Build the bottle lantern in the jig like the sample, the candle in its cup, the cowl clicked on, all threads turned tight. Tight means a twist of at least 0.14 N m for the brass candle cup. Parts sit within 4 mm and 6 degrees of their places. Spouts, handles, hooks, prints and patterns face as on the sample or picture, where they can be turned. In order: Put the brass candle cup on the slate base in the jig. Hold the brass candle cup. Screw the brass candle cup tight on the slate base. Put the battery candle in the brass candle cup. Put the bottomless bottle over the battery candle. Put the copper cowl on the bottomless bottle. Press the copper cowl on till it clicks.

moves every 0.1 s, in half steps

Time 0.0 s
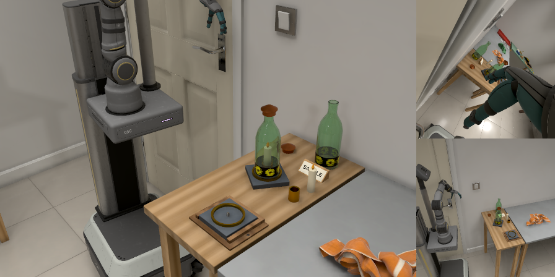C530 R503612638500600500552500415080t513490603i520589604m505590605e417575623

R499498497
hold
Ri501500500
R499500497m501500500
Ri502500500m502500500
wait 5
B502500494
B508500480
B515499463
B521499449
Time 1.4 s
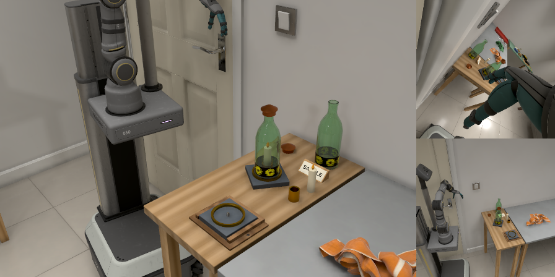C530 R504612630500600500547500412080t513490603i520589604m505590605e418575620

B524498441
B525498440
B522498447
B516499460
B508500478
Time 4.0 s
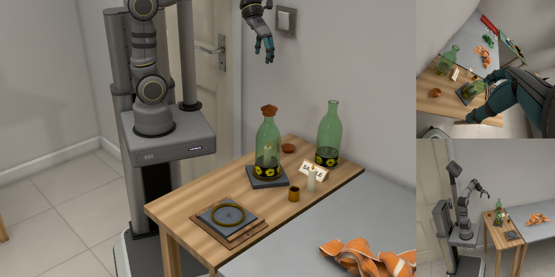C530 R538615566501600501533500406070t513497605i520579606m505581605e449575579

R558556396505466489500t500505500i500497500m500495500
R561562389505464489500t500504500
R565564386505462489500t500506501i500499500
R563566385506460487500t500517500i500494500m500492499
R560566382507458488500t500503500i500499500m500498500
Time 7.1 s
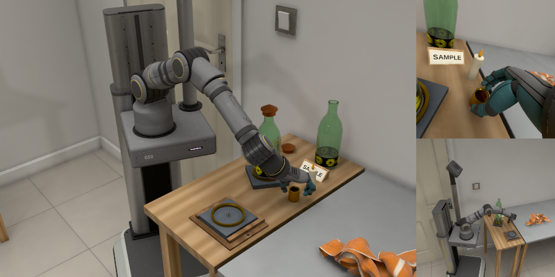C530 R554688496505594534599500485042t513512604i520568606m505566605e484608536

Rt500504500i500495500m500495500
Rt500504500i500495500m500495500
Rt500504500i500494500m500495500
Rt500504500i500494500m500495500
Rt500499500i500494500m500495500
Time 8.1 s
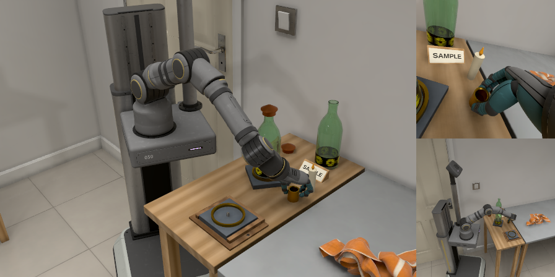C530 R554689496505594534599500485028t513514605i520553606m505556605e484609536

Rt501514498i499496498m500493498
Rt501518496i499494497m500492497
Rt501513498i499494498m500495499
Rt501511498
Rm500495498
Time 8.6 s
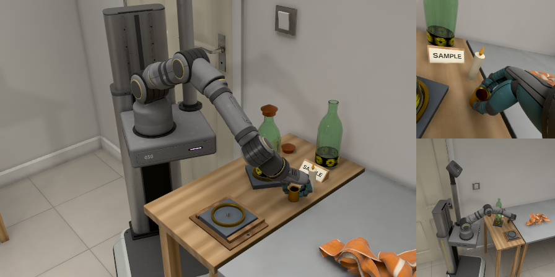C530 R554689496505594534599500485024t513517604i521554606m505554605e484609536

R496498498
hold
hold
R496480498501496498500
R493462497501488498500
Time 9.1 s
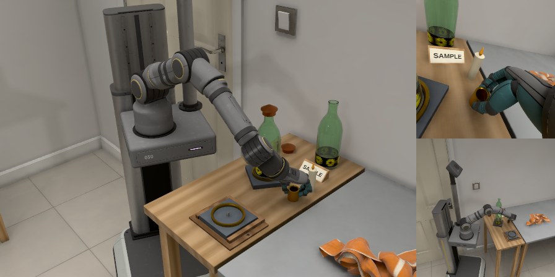C530 R554688496505594534599500486024t513517604i521554606m506554605e484609536

R471442485499480497500
R444432474500474500500
R413432460500476500500t502513497i498493497
R391436449500480500500t502515497i498492497m499494498
R379448443500486500500t502516496i498491497m499493497
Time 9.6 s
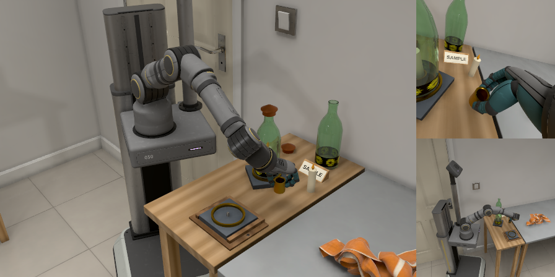C530 R541676489500594534600499501024t513517604i520554605m505553605e478606534

R371460440500488500500e455494478
R368472438500488500500e457504475
R368484436500488500500
R376498440500484500500
R390514448500478500500
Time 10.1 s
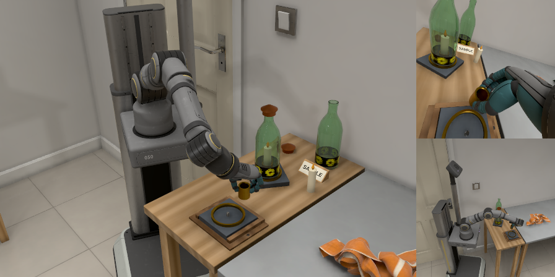C530 R516672477498594534600499510023t513517604i520554605m505553605e469607528

R418530462500474500500
R449540478502472501500
R476532490
R491520496500488500500
hold
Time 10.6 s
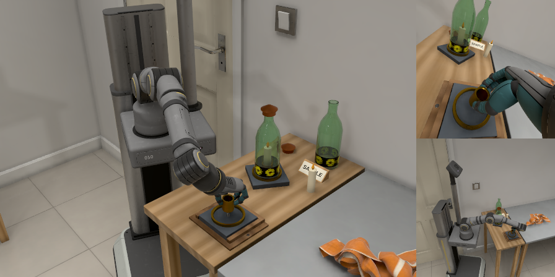C530 R507678473493594533597499524023t513517604i520554605m505553605e466616522

hold
hold
Rt500516497
hold
R499500502496500500500
R499504502491500500500
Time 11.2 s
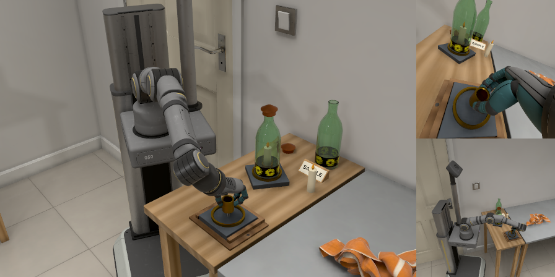C530 R507678473493594533597499524023t512517604i520553605m505553605e467617522

R498506504489500500500
R497508503489500500500
R497508501
R497510501
R498510499
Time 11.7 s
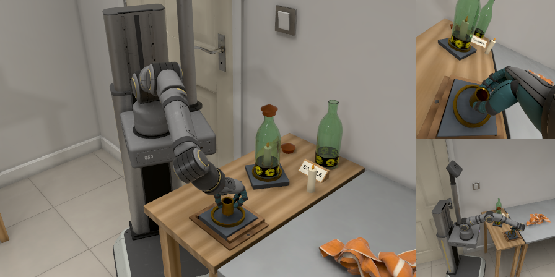C530 R507680474493596527597501524023t512517604i520553605m505553605e467613524

R500512500
R500512500
R500512500
hold
hold
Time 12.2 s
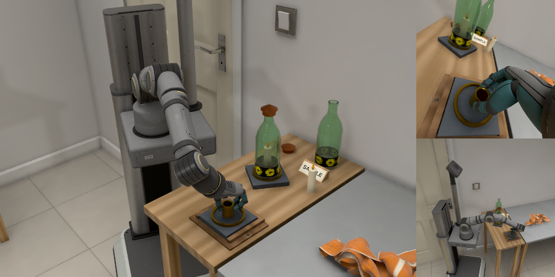C530 R507682474493596527597501524023t512517604i520553605m505553605e467614523

hold
R498502499500518500500
R496502498500542500500
R495502496500580500500
R493502497500614500500e487398564
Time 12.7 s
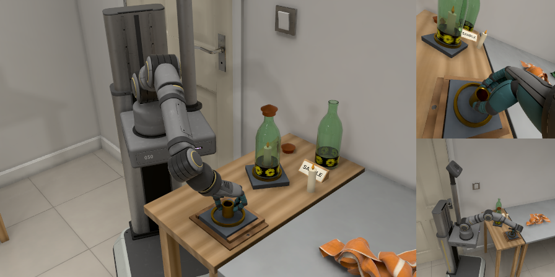C530 R507682473500596528600501499023t512517605i520553605m505553604e466608526

R493502497500640500500t501515497i499492498
R490502498500648500500i499493498m501495498
R489502500500634500500
R488502502502608501500
R490504502502570501500
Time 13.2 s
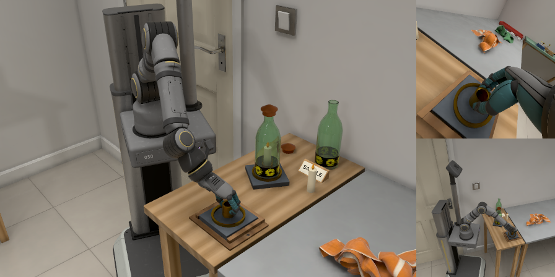C530 R507682473521596519565501424024t512517605i520553605m506553604e464590541

hold
hold
hold
hold
hold
R497502501t502511498i499494499m499495499
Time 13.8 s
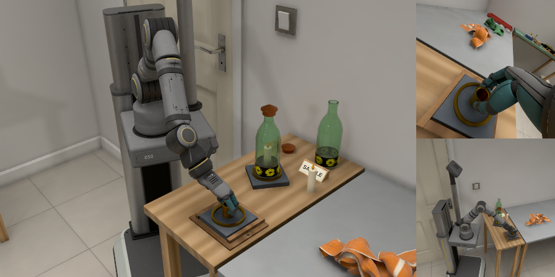C530 R506683473523596516556501417024t512517604i520554605m506554605e464588544

R497500501499494502500t501504500i500498500m500498500
R499500502498474510500t500499500i500501500m500501500
R504500502498448519500t500498500
R506500501495410526500t499498499i499501499m500501499
R507500503492380529500t499497500i500502500m500502500
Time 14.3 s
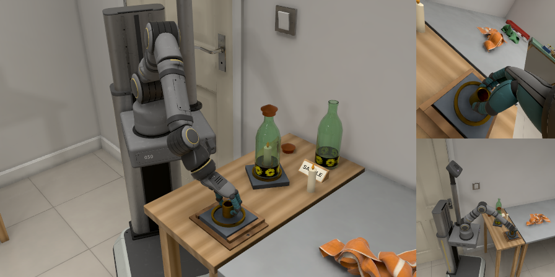C530 R507683473508598519578506438028t512515604i520556605m506556605e465590542

R505500504485360529500t500495500i500507500m500507500e525554452
R503500508480350526500t500495500i500509500m500508500
R502500510475346522500t500498500
R500500511474346515500t500502500m500503500
R496500509482346507500
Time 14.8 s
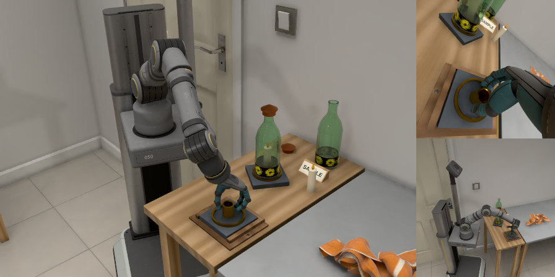C530 R507683474482598496593518531040t512512604i520565605m506564605e470600533

R495498507488346502500
R493498506496348500500
R492498503498352499500
R492500503500372500500
R495500502502398501500
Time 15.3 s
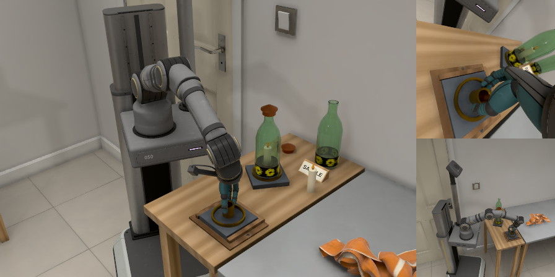C530 R506683474494598480526521594039t512513604i520565605m506565605e473611527

R496500500502434501500
R497498501
hold
hold
hold
hold
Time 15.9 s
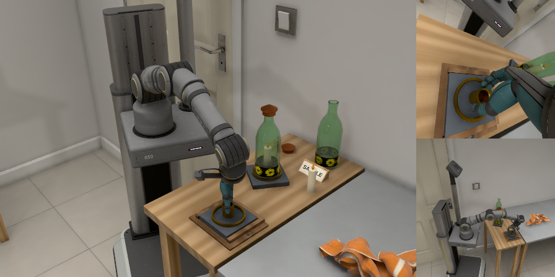C530 R506683475498598480505521598039t512513604i520565605m506565605e475614526

Rt500503500i500497500m500498500e507500503
R500498500500502500500t500506500i500495500m500496500
Ri500495500m500496500
R500498500500504500500t501500500i500495500m500496500
R500500500500508500500t500499500i500495500m500496501
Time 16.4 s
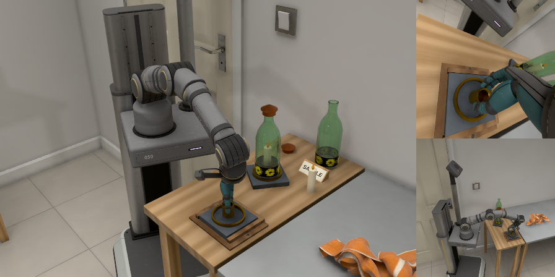C530 R506682474498598480506520598031t512516605i520560605m506560605e475614527

R500500500500516500500i500494500m500496501
R500498500498536499500i500494500m500495500
R501498498498560499500i500494500m500494500
R502498496498594499500i500500499m500494500
R504500495500622500500t501507499i499497499m499497499
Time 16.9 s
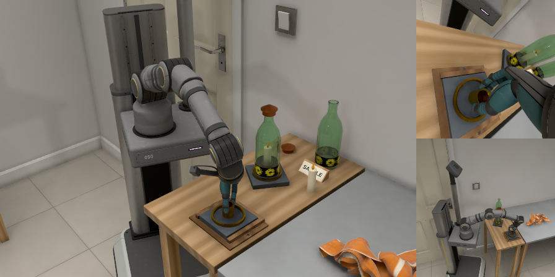C530 R507682475493598480533521592028t512514605i521554606m506555606e474611528

R503500493501642498500t501513498i499494498m499495497
R503500493501652498500t502517497i498491498m499492496e483434540
R501498492501656498500t501516497e491432551
R500498491500658500500i498491498m500491497
R498498490500658500500
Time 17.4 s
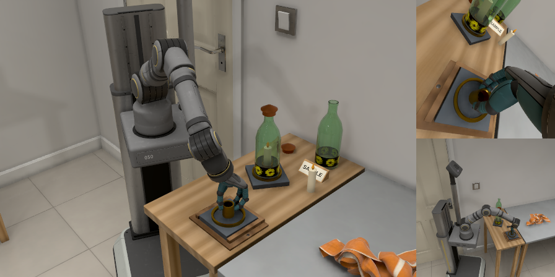C530 R507683474479598495595521522025t512517605i520554606m505555605e471599535

R496500489500658500500
R493500491500658500500
R491500492498656499500
R490500493498656499500e566488574
R489500495497656501500
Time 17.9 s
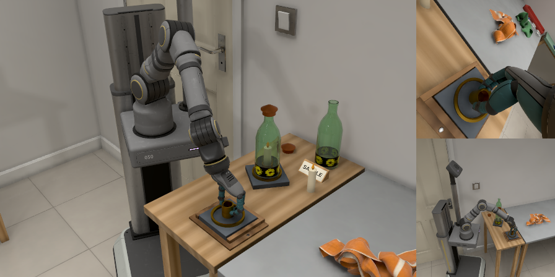C530 R507683473486598516566522428025t512517605i520554606m506555606e476591547

R488500497499656502500
R489500500499656502500
R490498502499656502500
R492498503498656504500
R493498506498656504500e587606527
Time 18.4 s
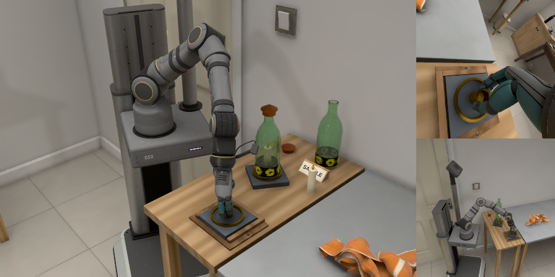C530 R506683473508597521470523407025t512517605i520554606m506555606e496602560

R494498508498656504500
R496498509498656504500
R498500510500658504500
R498500510501658503500
R498500510501654503500
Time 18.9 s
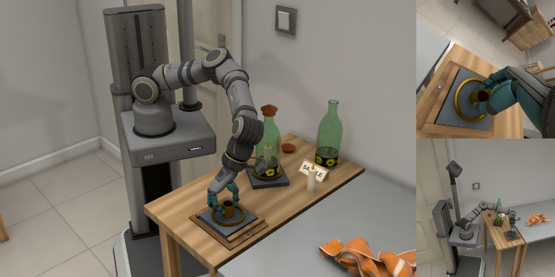C530 R505683473521598504404522481025t511517605i520553606m506555606e504619555

R500500509501634503500
R500500509502606501500t503516496m499491496
R500500504502568501500
hold
hold
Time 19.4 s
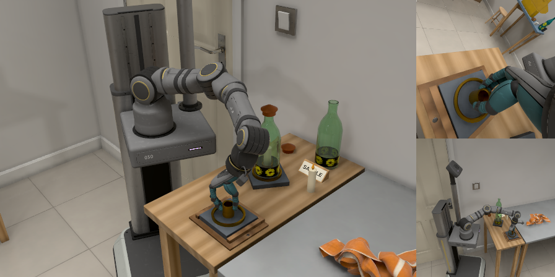C530 R505683474518598490413521545024t512517604i520554606m505555605e500624545

hold
R500498500
hold
Rt501512498i499493498m500494498
Rt500504499i500498499m500498499
R500498500501494498500t500499500i500501500m500501500e504504506
R498498499501476498500t500499500i500501500m500501500
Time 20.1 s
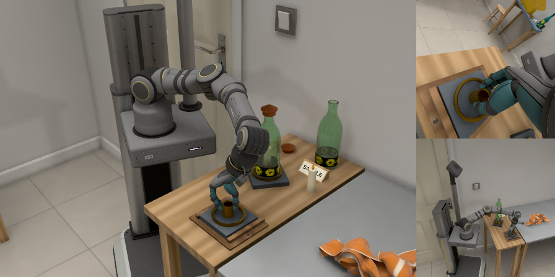C530 R505683474518598490413521545028t512516605i520555606m506557606e500625544

R499500497500450500500t500498500i499501500m500501500
R498500495500416500500t500498500i499502500m500502500
R498500495500388500500t500495500i500507500m500507500
R499498493500368500500i500511499m500508500e523460573
R499498493500358500500t500499500i500509499
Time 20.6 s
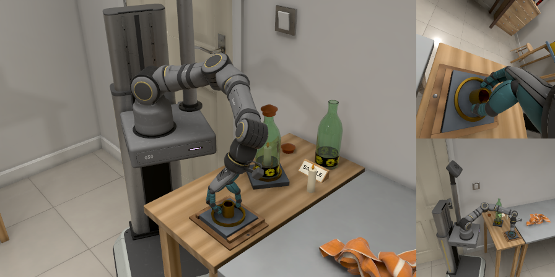C530 R506683473521598503404522485040t512511605i520564606m506564606e504621553

R499498493500356500500t500502500i500503500
R500498496499354502500
R502500496499354502500
R503500497497352501500i500499500
R503500497498354499500e428408484
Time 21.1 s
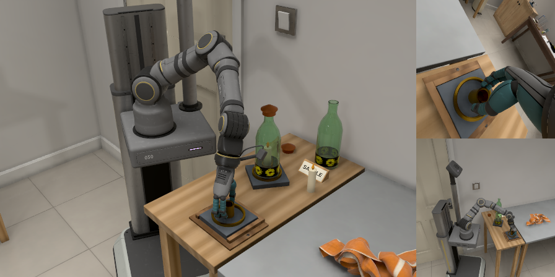C530 R506683473509598520459522411039t513513605i520565606m506566606e500606561

R505500498498354499500
R505498498498354499500
R505496498498352499500
R507492499496352498500
R506492501496352498500e411482433
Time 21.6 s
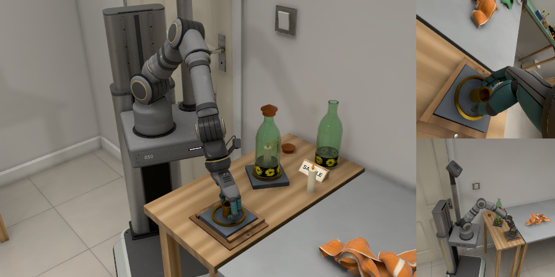C530 R506684474488597519551523417039t513513605i520565606m506566606e481592551

R506492501497352497500e432502436
R503494503499352497500e451520437
R503496503500352496500
R500498504502354496500
R498498506502354496500
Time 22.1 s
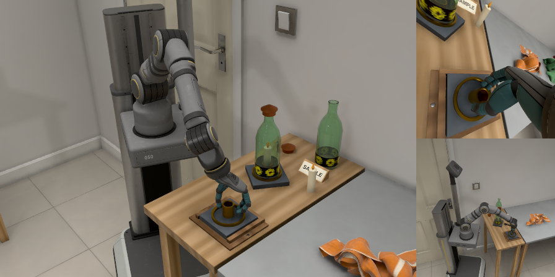C530 R507683474478598501598522498039t513513605i520565606m506566606e471595539

R495500507501354498500
R495500507501354498500
R493500506501354498500
R491500505501354498500
R492500503500358500500e529562473
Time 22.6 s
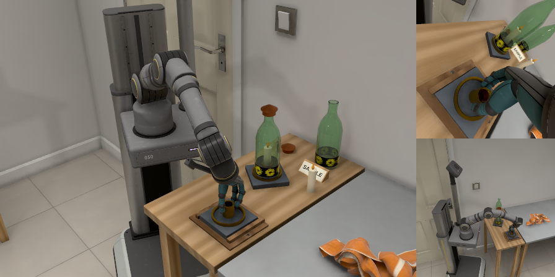C530 R507683474488598483555521581039t513513605i520565606m506566606e471607529

R492500503500376500500
R495498502502402501500
R496498500502436501500
hold
hold
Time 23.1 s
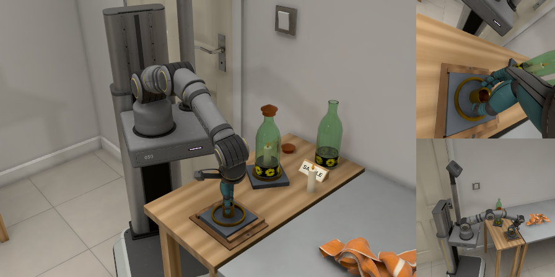C530 R506683474498598480506520598039t513513605i520565606m506566606e475614527

hold
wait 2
Rt500503500i500496500m500496500
R499498502498502499500t500505500i500494500m500494500
R499498502498504499500t500505500i500494500m500494500
R499498502500506500500t500505500i500493500m500494500
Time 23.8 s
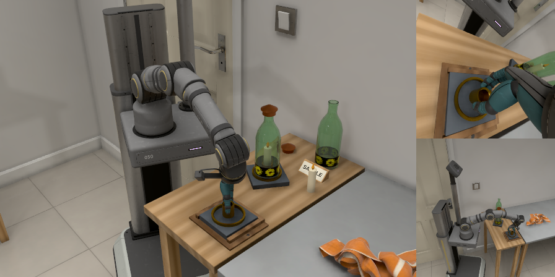C530 R506683475499598479506521598031t513517605i520560606m506560606e475614527

R500498500500508500500t500499500i500493500m500494500
R500500500500514500500t500499500i500493500m500494500
R501500498500534500500t500505499i500497499m500498499
R502500496500560500500t501513498i499496498m500496498
R502500494500596500500t502518496i499494497m499494497
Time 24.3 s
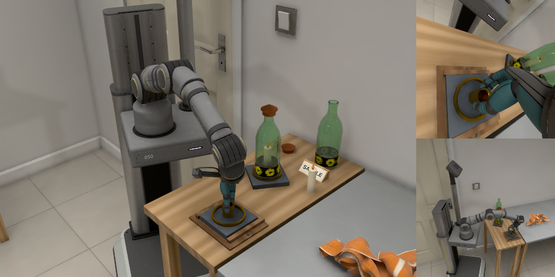C530 R507683475495598480521521595026t512518605i520556606m506557606e474613527

R504498495500624500500i499492498m499493497
R504498495498642499500i499492498
R505498493499652497500e484430543
R503498493501656498500e491432551
R501498492501656498500e500436556
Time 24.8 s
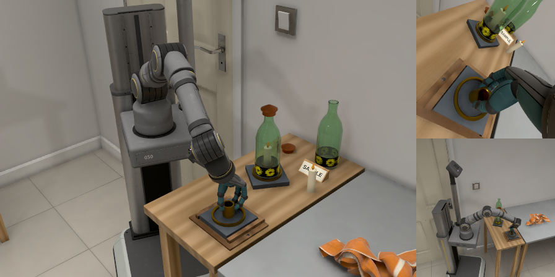C530 R507683474481598491589521541025t513519605i521556606m505556605e470601533

R500498491500656500500e507442560
R498498490500656500500e516450564
R495498491500656500500e528460567
R495500491498656499500e544472569
R492500492498658499500e565488572
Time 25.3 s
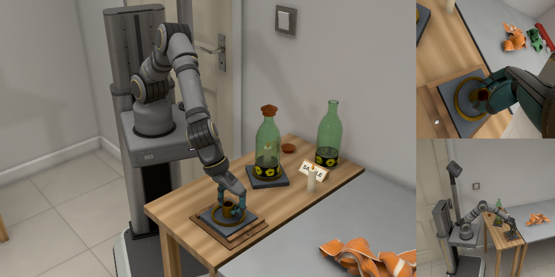C530 R507683474482598513580522443025t513519605i521556605m505556605e474592545

R492500494498658499500e587510575
R491500496498658499500e606536577
R490498498498656499500e616562574
R490498498499656502500
R491498500499656502500
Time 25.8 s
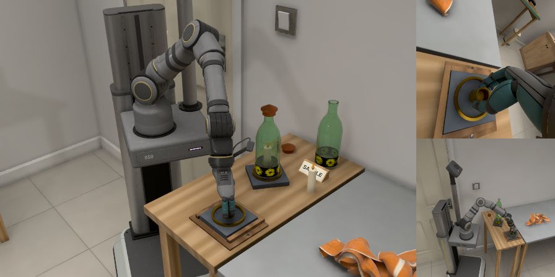C530 R506683473503597522490522403024t513519605i521556605m505556605e493598559

R491498500498658504500
R492498503498658504500
R493498506498658504500
R495498507501658503500
R494500508501658503500
